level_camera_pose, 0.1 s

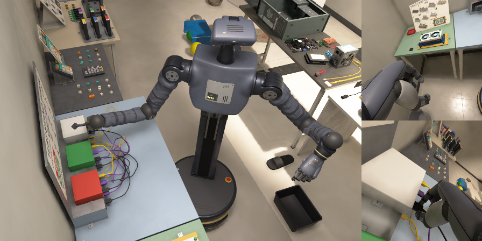R -414 1292 1080, -9 100 3, -35 -6 93, 4, tips 13 35 123, 15 63 126, 7 45 63, -10 43 56, -22 42 51. L 567 1131 730, -16 98 12, 61 0 79, 16, tips 15 -25 124, 15 -70 125, 6 -43 74, -10 -40 66, -21 -39 60. Base. Camera 1423, 4 74 67, 100 -5 0
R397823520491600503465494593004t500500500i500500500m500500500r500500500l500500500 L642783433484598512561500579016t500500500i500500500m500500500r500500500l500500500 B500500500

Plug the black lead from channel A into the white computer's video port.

R395823518491600503464494593000t506530486i506466484 L642783432484598512561500579017
